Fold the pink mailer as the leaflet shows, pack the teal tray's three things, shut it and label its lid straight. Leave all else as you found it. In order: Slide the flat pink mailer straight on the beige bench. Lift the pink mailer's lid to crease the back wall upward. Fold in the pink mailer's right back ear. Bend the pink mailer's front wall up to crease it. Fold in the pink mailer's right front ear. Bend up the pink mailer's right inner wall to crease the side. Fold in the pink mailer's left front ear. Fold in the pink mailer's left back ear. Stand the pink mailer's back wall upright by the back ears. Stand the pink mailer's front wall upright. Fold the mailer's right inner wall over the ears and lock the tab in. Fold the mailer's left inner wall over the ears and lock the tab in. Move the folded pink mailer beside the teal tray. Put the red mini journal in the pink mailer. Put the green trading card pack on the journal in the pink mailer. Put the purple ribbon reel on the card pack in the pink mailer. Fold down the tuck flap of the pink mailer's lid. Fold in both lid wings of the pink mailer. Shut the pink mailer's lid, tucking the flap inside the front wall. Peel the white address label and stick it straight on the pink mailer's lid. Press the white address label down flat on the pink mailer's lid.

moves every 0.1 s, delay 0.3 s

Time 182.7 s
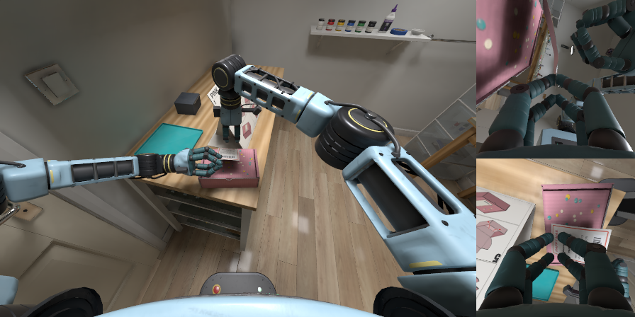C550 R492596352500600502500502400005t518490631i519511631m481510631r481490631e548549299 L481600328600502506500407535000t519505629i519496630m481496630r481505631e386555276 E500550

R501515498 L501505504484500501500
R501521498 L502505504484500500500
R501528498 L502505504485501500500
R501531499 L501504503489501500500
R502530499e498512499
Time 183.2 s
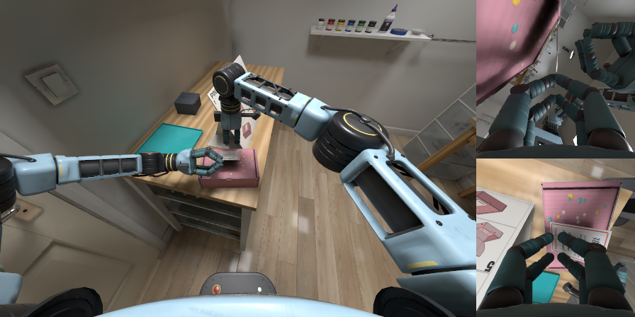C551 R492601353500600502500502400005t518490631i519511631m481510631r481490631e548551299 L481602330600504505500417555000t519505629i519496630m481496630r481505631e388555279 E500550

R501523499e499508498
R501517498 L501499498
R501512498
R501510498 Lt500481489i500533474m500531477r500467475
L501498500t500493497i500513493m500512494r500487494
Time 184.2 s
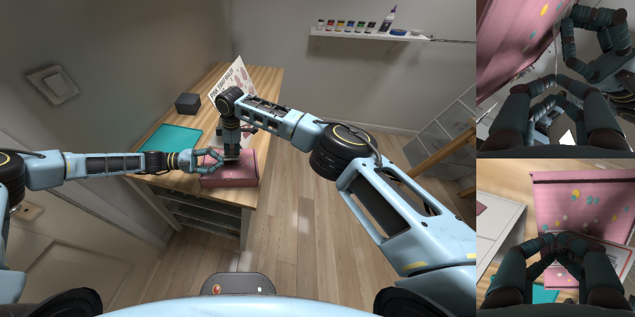C550 R491615353500600503500503400002t518491630i519509630m481509630r481492630e547557300 L481603332600504503501426567000t519506630i519495631m481494631r481506631e390555282 E500550

Rt501497502m500504502 L501497498t500511501i500487500m500490500
Rr500496502 L500498496t500508502i500488500r500509500
Ri500503502m500504502r500495502 L500499494i500492499
Rt501496502 L500499492
Rm500505502 L500499491
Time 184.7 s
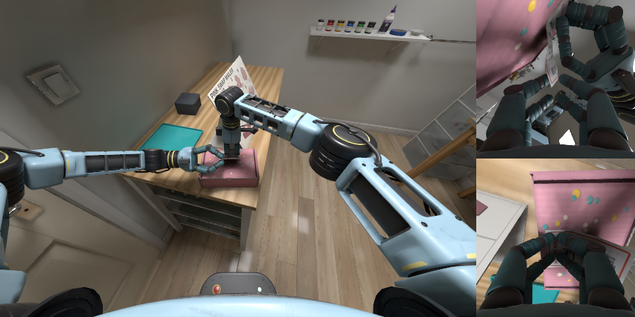C550 R491615353500600503500503400002t518491631i519509631m481509630r481491630e547557300 L481602333600504503501425567013t519514630i519485631m481487631r481513631e390554282 E500550

Rt500495502r500494502 L499499490i500500499
Ri500503502 L499499487i500501499
L499499486i500504500
Rt500495502i500504502m500506502 L501500480
Ri500505502r500494502 L502501474501500500500t500505500i500499501m500495501r500505500
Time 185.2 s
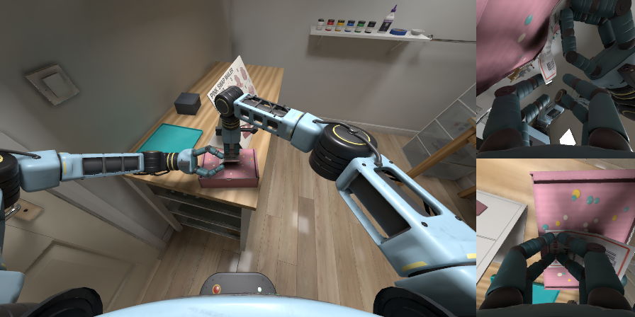C550 R491614353500600503500503400002t519491631i519509631m481509630r481491630e547557299 L482602330600504503501425566024t519518631i519478631m481483631r481518631e388554280 E500550

L504502469506500500500
Rt500494503m500506503r500494503 L506503468513500500500
Ri500506503 L508504469518500500500
L508504471519500500500m500499500
L506504479514500500500
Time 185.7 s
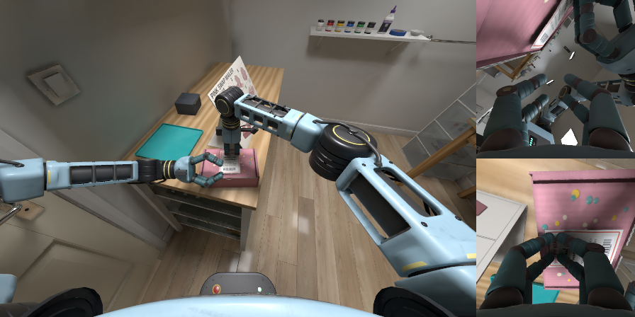C550 R491614354500600503500503400002t519491631i519509631m481509631r481490631e547557300 L482602320600504504501423564027t519522631i519479631m481479631r481521631e383554274 E500550

Ri500507502m500507502
Rt501493502r500493502
L501500500500501500500
Ri500507502
Rt500492502
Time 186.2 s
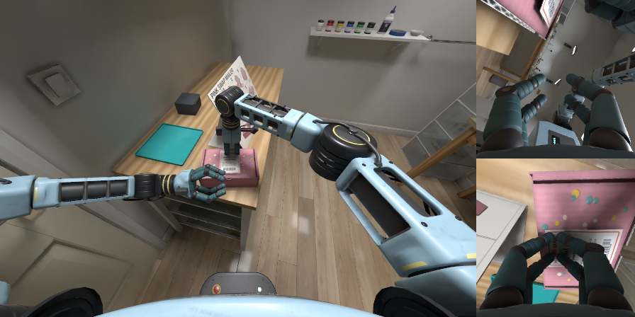C550 R491614354500600504500504400002t519491631i519509631m481509631r481490631e547557300 L484603310600503505500412547028t519523631i519478631m481478631r481523631e380557270 E500550

Ri500508503m500507503r500492503
Rm500508503
hold
L501502502
Ri500509503 L502502503
Rr500491503
hold
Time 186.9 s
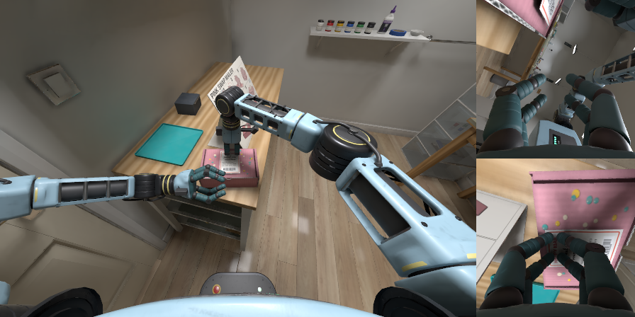C550 R491614354500600503500503400004t519489631i519509631m481510631r481490631e548557300 L484603310600503504500412547028t519523631i519478631m481478631r481523631e380557271 E500550

Rt500493503
Ri500510503m500509503
hold
R502507500r500491503
R502502500
R502497500
R502492500
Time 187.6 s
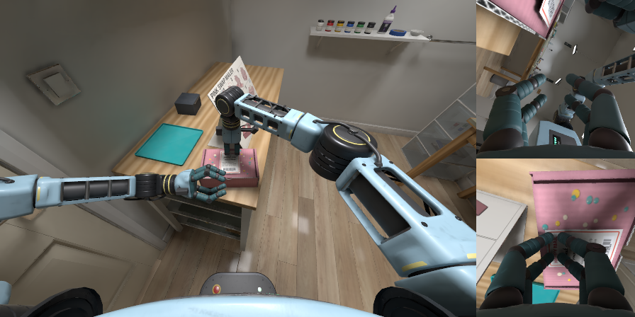C550 R491614354500600503500503400005t519489631i519511631m481511631r481490631e548557300 L484604311600503504500412547028t519523631i519478631m481478631r481523631e381557271 E500550

R500490492t500497501i500503501m500504501r500499500
R494491472t500504498i500498499m500498499r500504498
R492498459t500506498i500493498m500494498r500507498
R494508464i500493498m500493498r500506498
R498514479t500503499
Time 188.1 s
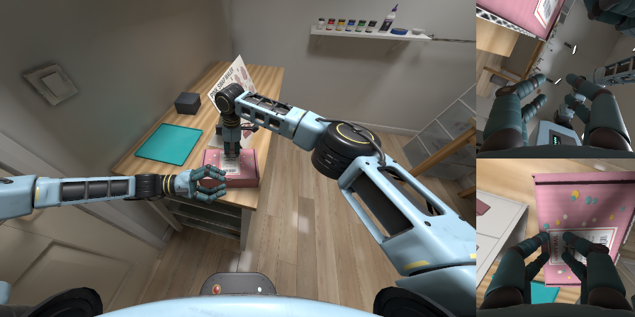C551 R491612350500600503500503400018t519484633i519518633m481517633r481484633e550556299 L484604310600503504500412547028t519523631i519478631m481478631r481523631e380556269 E500550

R500512491i500497499
Rt500494499i500505499m500506499r500494499
Rt500493500i500507500r500493500
Rt500492500i500509500m500509500r500492500
Rt500493501i500508501m500508501r500493501
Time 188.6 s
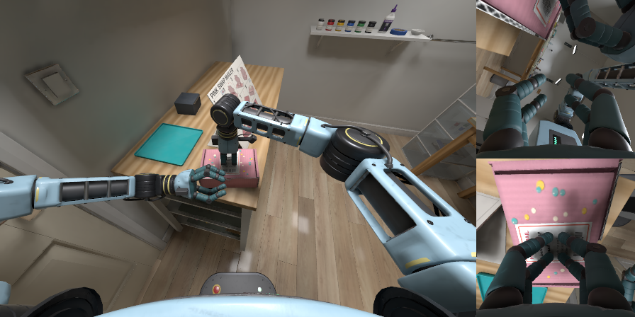C550 R489615342500600503500503400006t519489631i519511631m481511631r481489631e554559299 L484604310600503504500412547028t519523631i519478631m481478631r481523631e380557270 E500550

Rt500486500i500514500m500514500r500487500
Rt500486500i500514500m500514500r500486500
R501503500500499500500t500487500i500513500m500513500r500487500
Ri500509501r500490501
Rt500502500i500495499m500495499r500504499
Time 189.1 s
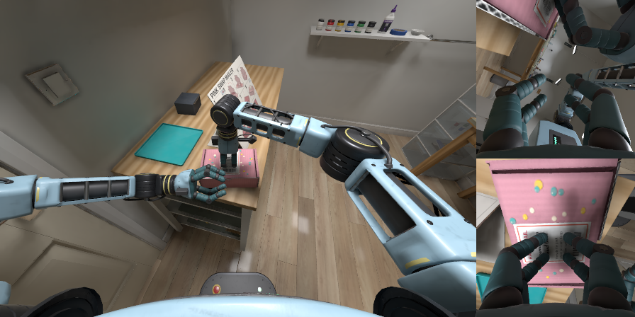C550 R489615341500600503500503400031t519476630i519523630m481524630r481478630e554559299 L484604310600503504500412547028t519523631i519478631m481478631r481523631e380557270 E500550

Rt500517496i500475493m500475493r500525493
Rt500529490i500460482m500459482r500540482
Rt500529488i500460478m500460478r500540478
Rt500517492i500475484m500475484r500525484
Rt500501500i500496498m500492496r500508496
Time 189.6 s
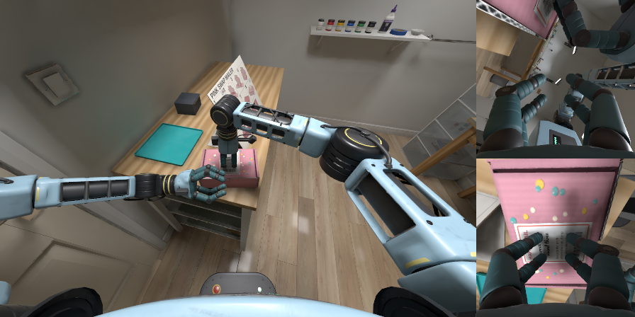C550 R489615341500600503501503400008t519485627i519509625m481510625r481491625e554559299 L484604310600503504500412547028t519523631i519478631m481478631r481523631e380557270 E500550

Rt500486505i500519508m500514505r500485505
Rt500479506i500530509m500525507r500474507
Rt500481505i500529508
Rt500484504i500519504m500517504
Rt500488502i500510502m500511502r500489502
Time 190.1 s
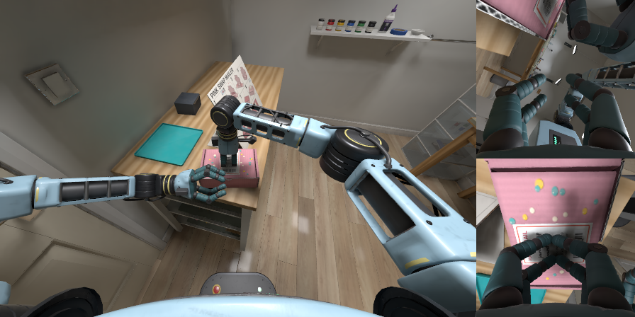C550 R489616341500600503501503400005t519485627i519507625m481510626r481491626e554559299 L484604310600503504500412547028t519523631i519478631m481478631r481523631e380557270 E500550

Rt500490501i500506501m500508501r500492501
Rm500507501r500497501
Ri500504501
Rt500489500i500511500m500512500r500491500
Rt500490500i500512500m500513500r500489500
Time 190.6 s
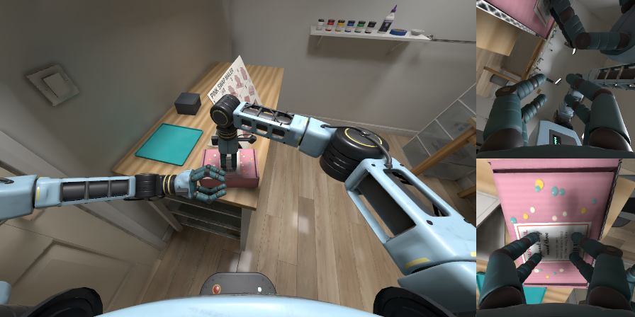C550 R489615342500600503501503400048t519467631i519531631m481531631r481469631e554559300 L484604310600503504500412547028t519523631i519478631m481478631r481523631e381557270 E500550

Rt500491500i500513500m500513500r500488500
Rt500496500i500509500r500490500
Rt500492499i500513499m500512499r500485499
Ri500512499r500486499
Rt499487499i500516498m500515498r500482498
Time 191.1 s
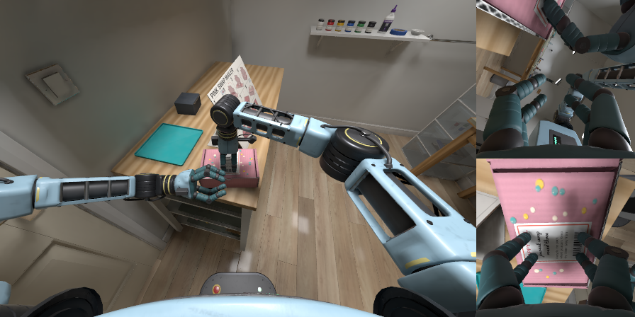C550 R489615342500600503501503400070t519455631i519542631m481544631r481460631e554559299 L484604310600503504500412547028t519523631i519478631m481478631r481523631e380557270 E500550

Ri500513499m500509499
Ri500501500m500500501r500495500
Rt500503501i500492502m500492502r500508502
Rt501516501i500476502m500477502r500525502
Rt501529500i500460498m500460498r500542498
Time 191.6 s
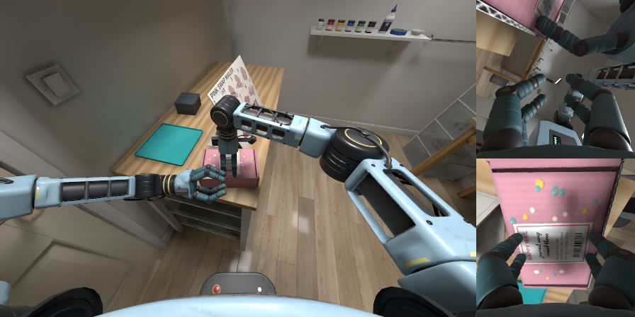C550 R489615341500600503501503400099t518443630i519558630m481557630r481442629e554559299 L484604310600503504500412547028t519523631i519478631m481478631r481523631e380557270 E500550

Rt500536497i500450491m500450491r500552491
Rt500521498i500466494m500466494r500535494
Rt500501501i500492499m500493499r500505500
Rt500488502i500522504m500521504r500477505
Rt500472501i500536504m500535504r500463504
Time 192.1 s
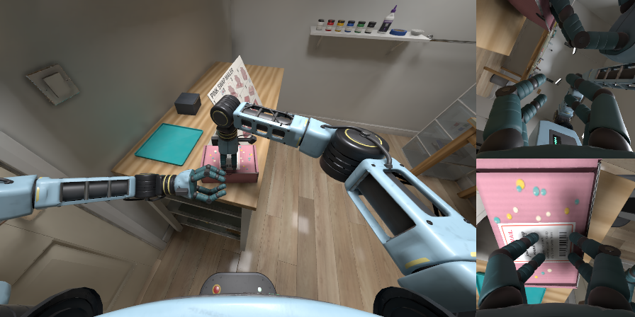C550 R489615342500600503501503400030t519473630i519519629m481519629r481483628e554559300 L484604310600503504500412547028t519523631i519478631m481478631r481523631e380557270 E500550

Rt500465499i500533502m500532502r500467502
Rt500470497i500523500m500524500r500473500
Rt500490499i500515499m500517499r500479499
Rt500505501i500513499m500515498r500484498
Rt500510502i500511498m500513498r500489498
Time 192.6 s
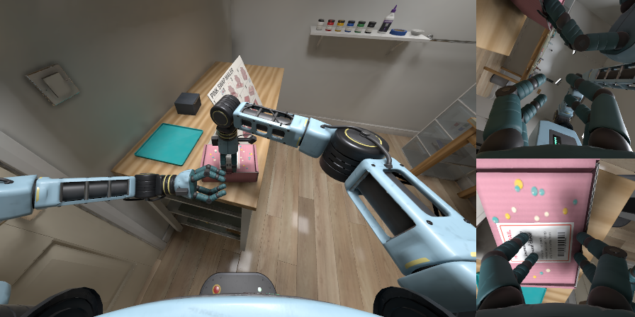C550 R489615342500600503501503400077t519448631i519541632m481540632r481459631e554559299 L484604310600503504500412547028t519523631i519478631m481478631r481523631e380557270 E500550

Ri500508498m500510498
Ri500505499r500501500
R501500498t500504501i500500501m500502500r500504502
R501491498t500503501i500498501m500499501r500506502
R502479498t500500501i500499501m500499501e501488501 L500499498t500503500i500497500m500497500r500503500
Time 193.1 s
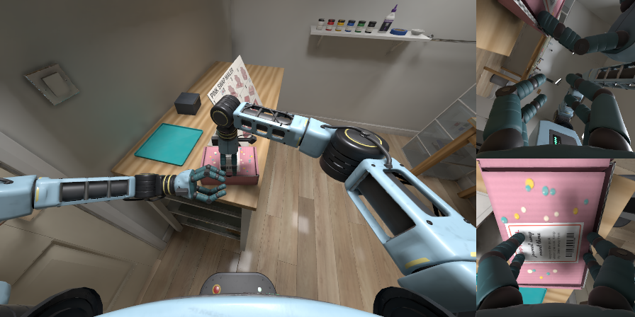C550 R489615342500600504501504400091t519448631i519555630m481554630r481441629e554559299 L484604310600503504500412547028t519523631i519478631m481478631r481523631e380557270 E500550

R511466500t500496500m500500501r500502500 L497495494t500515500i500485500m500485500r500514500
R521459502i500501500m500501500 L492491490r500514500
R530456504 L489487486
R534456505 L487485485
R536456505 L487485484
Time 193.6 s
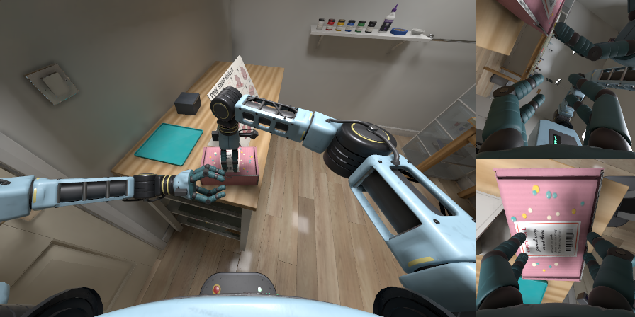C551 R491608341500600503501503400090t519447632i519554631m481554631r481446631e555556299 L483603309600503504500412547043t519530632i519471632m481471632r481529631e380556269 E500550

R535457505 L487485484
R526467503 L491489488
R515481501 L495493493
hold
hold
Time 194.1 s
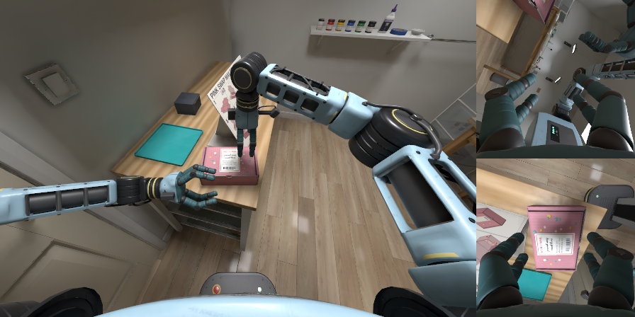C550 R504590344500600503501503400092t519446631i519554631m481555631r481446631e566549299 L477597303600503505500412547058t519537631i519463631m481463631r481537631e375553260 E500550

hold
hold
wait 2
L501499497
hold
hold
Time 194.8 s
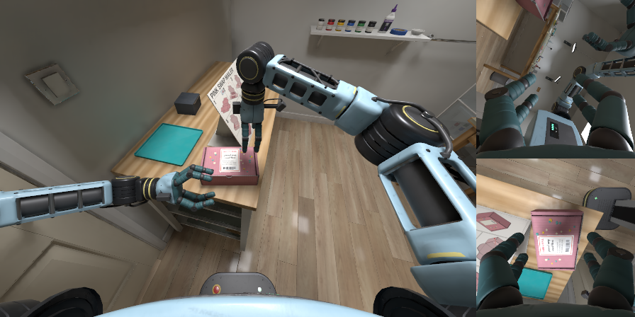C550 R506587344500600503501503400092t519446631i519554631m481555631r481446631e568547299 L476596302600503504500412547058t519537631i519463631m481463631r481537631e374553257 E500550

hold
hold
hold
hold
hold
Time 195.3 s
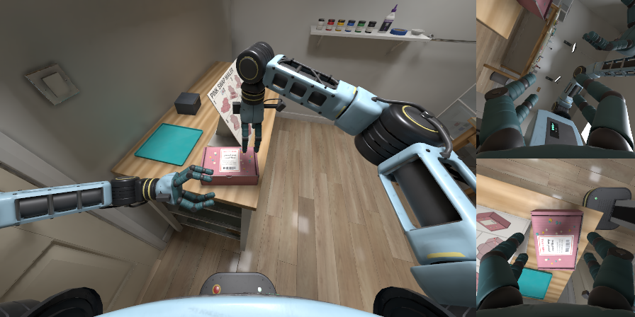C550 R506587344500600503501503400092t519446631i519554631m481555631r481446631e568547299 L476596302600503504500412547058t519537631i519463631m481463631r481537631e373553257 E500550

hold
hold
hold
hold
hold
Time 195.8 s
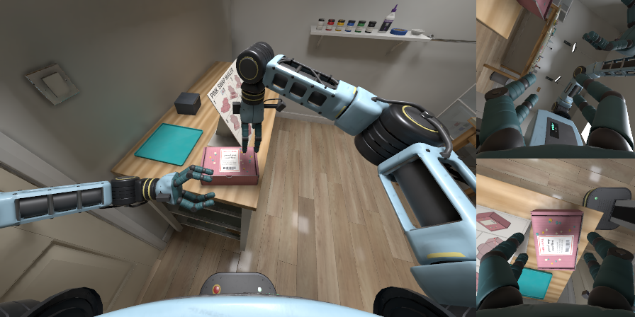C550 R506587344500600503501503400092t519446631i519554631m481555631r481446631e568547299 L476596302600503504500412547058t519537631i519463631m481463631r481537631e373553257 E500550

done
